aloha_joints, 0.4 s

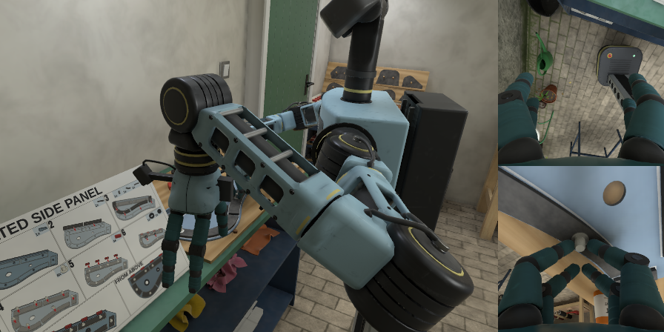R joints 48 62 -66 114 -112 99 -86, 370 -293 865, -18 -18 -97, 70 -71 0, 14, tips 18 -15 130, 19 15 129, -19 8 131, -19 -9 131. L joints 104 107 -74 130 -73 115 -63, 273 410 1123, 0 0 -100, 0 -100 0, 112, tips 19 66 131, 19 -66 131, -19 -66 131, -19 66 131. Torso joints 724. Base. Camera 118 824 1444, 19 -90 -38, -97 -22 5
[1.815, 1.866, -1.283, 2.271, -1.271, 2.012, -1.107, 1.00, 0.019, 0.066, 0.131, 0.019, -0.066, 0.131, -0.019, -0.066, 0.131, -0.019, 0.066, 0.131, 0.830, 1.076, -1.149, 1.985, -1.952, 1.734, -1.493, 0.12, 0.018, -0.015, 0.130, 0.019, 0.015, 0.129, -0.019, 0.008, 0.131, -0.019, -0.009, 0.131, 0.724, 0.000, 0.000, 0.000]

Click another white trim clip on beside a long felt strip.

[1.816, 1.868, -1.283, 2.273, -1.271, 2.011, -1.108, 1.00, 0.019, 0.066, 0.131, 0.019, -0.066, 0.131, -0.019, -0.066, 0.131, -0.019, 0.066, 0.131, 0.855, 1.093, -1.126, 2.012, -1.915, 1.774, -1.485, 0.13, 0.018, -0.016, 0.131, 0.019, 0.015, 0.130, -0.019, 0.017, 0.131, -0.019, -0.017, 0.131, 0.724, 0.000, 0.000, 0.000]
